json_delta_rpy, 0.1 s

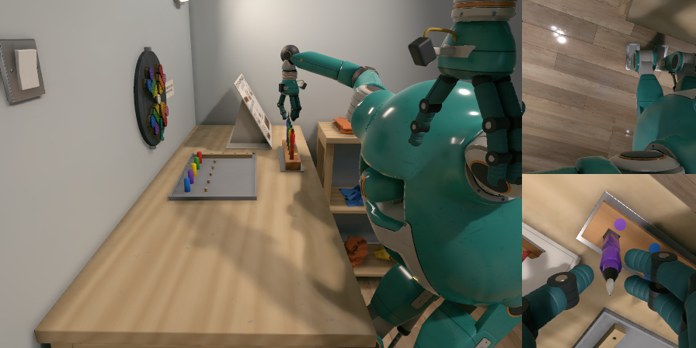R 115 -734 140, 0 -2 -100, -38 93 -2, 23, tips 0 -20 145, 12 20 146, -12 19 147. L 242 285 310, 0 0 -100, 0 -100 0, 126, tips 0 75 145, 12 -74 147, -12 -74 147. Base. Camera 580 645 441, -23 -91 -35, -97 25 0

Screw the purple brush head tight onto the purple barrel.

{"right": {"position": {"x": 0.3, "y": 0.4, "z": 0.2}, "rotation": {"roll": 0.1, "pitch": 0.1, "yaw": 11.7}}}
